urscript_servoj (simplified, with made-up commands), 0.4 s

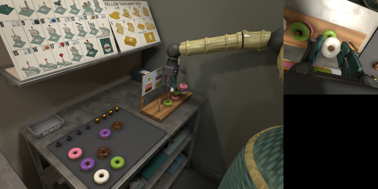R joints 129 36 49 94 -59 -75 20, 790 -215 149, -1 1 -100, -37 93 1, 49. Torso joints 455. Base. Camera 30 417 647, 75 -44 -49, -48 -87 4
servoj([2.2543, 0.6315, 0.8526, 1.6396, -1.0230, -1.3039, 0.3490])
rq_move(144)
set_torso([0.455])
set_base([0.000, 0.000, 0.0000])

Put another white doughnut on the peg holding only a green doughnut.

servoj([2.2565, 0.6329, 0.8470, 1.6333, -1.0263, -1.3064, 0.3400])
rq_move(146)
set_base([0.000, 0.000, -0.0004])
